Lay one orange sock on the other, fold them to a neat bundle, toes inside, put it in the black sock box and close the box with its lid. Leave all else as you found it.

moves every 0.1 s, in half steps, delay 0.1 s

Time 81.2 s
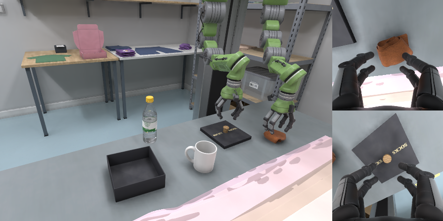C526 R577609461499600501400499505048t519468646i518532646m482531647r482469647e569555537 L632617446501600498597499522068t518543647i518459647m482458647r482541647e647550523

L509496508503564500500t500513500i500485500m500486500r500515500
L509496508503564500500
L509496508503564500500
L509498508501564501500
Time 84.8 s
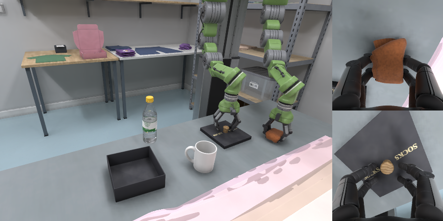C526 R577626461499600501400499505048t519468646i518532646m482531647r482469647e569562538 L634630450500600500562500422032t518525647i518477647m482475647r482524647e649553524

Lt500498499i500509498m500508498r500491498
Lm500505499
hold
Li500502500r500498500
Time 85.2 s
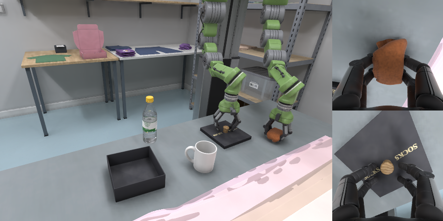C526 R577626461499600501400499505048t519468646i518532646m482531647r482469647e569562538 L634630450500600500562500422022t518523646i518485645m482483645r482516645e649553524

Li500500501m500501500r500499500
Lr500500501
hold
Lm500500501
hold
Rt500503500i500498501m500497500r500503500 Li500499500
Rt500505500i500496501m500495500r500505500
Ri500495500m500495500r500505500
Rt500505500i500495500m500495500r500505500
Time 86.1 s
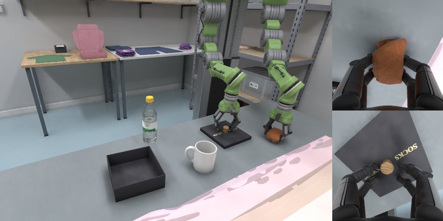C526 R577626461499600501400499505044t519470646i518531647m482529647r482471647e569562538 L634630450500600500562500422023t518523646i518484646m482482647r482516646e649553524

Rt500505500i500494500m500495500r500505500
Rt500505500i500495500m500495500r500505500 Lt500500501
Rt500505500i500495500m500495500r500505500
Rt500505500i500495500m500495500r500505500 Li500501500
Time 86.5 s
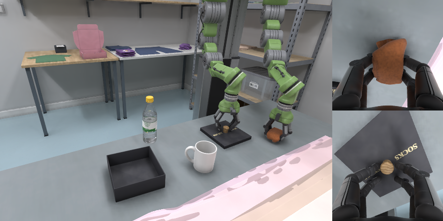C526 R577626461499600501400499505030t519477646i518523647m482523647r482477647e569562538 L634630450500600500562500422023t518523647i518484646m482482647r482516646e649553524

Rt500505500i500495500m500495500r500505500
Rt500505500i500495500m500495500r500505500 Lm500502500
Rt500505500i500495500m500495500r500505500 Li500501500
Rt499500500i500494500m500494500r500505500
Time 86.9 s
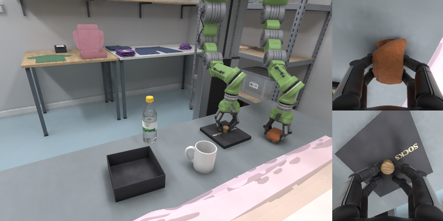C526 R577626461499600501400499505020t519483647i518519647m482517647r482483647e569562538 L634630450500600500562500422023t518523647i518484646m482483647r482516646e649553524

Rt500499500i500499500m500494500r500505500 Lt500499499
Ri500500499m500494500r500505500 Li500501500r500498500
Rm500494500r500505500
Rm500494500r500506500
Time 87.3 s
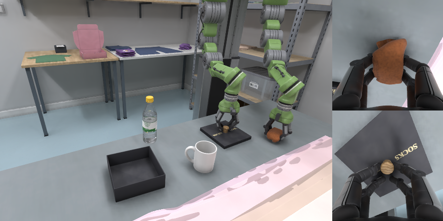C526 R577625461499600501400499505021t518481647i518518647m482510647r482489647e569562538 L634630450500600500562500422022t518522646i518484646m482483647r482516647e649553524

Rm500494500r500506500 Li500501500
Rt500502499i500499499m500498499r500501499
Rt500512495i500484494m500486492r500514492
Rt500521490i500471486m500473482r500527483
Rt500527486i500463479m500466475r500535476
